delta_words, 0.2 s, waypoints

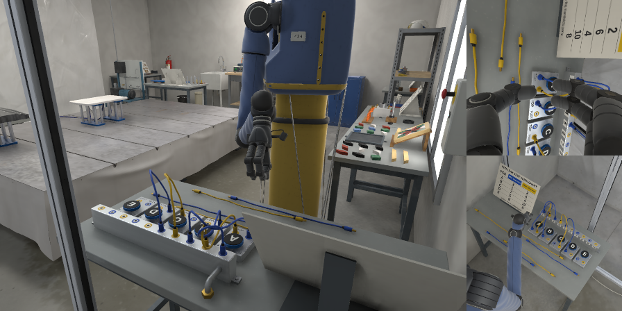R 88 403 893, -4 88 -48, -40 -45 -80, 24, tips 0 -24 158, 15 22 160, -15 22 160. Base. Camera 605, 0 34 94, 100 0 0

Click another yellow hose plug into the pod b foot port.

R right 44 down 29 away 18 tipaway 8 ccw 2 tipright 2 open 1t500499500i500500500m500500500 B500500500
